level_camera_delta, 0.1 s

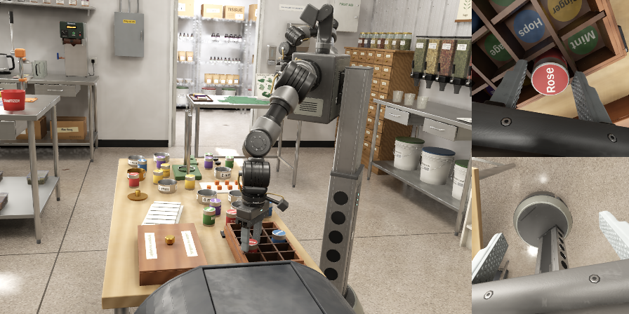R 275 242 2343, 0 100 0, 79 0 62, 110. L 75 562 1131, 0 100 0, -53 0 -85, 56. Base. Camera 625, 2 26 96, 100 -6 0

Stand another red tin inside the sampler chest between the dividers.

R500500500 L501495500500500500500 B500500500
